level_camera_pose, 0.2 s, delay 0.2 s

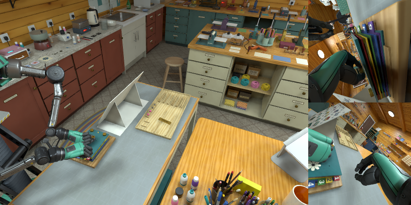R -335 845 642, 36 91 21, 76 -42 50, 3, tips 15 38 124, 23 56 126, 6 56 126, -10 40 66, -21 39 60. L -362 900 811, 65 41 65, -71 0 71, 7, tips 16 -31 124, 16 -61 126, 7 -45 63, -10 -42 56, -22 -41 51. Base. Camera 977, 1 61 79, 100 -1 0
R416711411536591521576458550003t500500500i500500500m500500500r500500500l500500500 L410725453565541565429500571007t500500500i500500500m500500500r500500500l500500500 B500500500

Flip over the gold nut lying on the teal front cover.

Rt500499500i500499500m500499500 L410726453564541565429501570000t501490498i501509498
